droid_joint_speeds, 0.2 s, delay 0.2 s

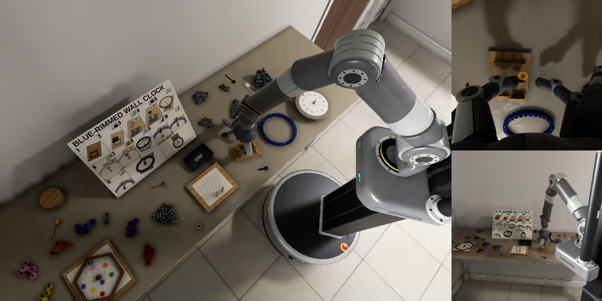R joints 0 49 -8 107 7 28 31, 573 -66 24, 1 -1 -100, 55 -83 1, 31, tips 0 -28 158, 30 125 157, 0 26 160, -30 124 157. Torso joints 833. Base. Camera 601 480 1049, 3 -43 -90, -97 -21 8

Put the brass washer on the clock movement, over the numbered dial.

[0.00, 0.04, 0.01, -0.02, 0.01, -0.02, 0.00, 0.79, 0.000, 0.000, 0.000, 0.000, 0.000, 0.000, 0.000, 0.000, 0.000, 0.000, 0.000, 0.000, -0.001, 0.000, 0.000, 0.00]
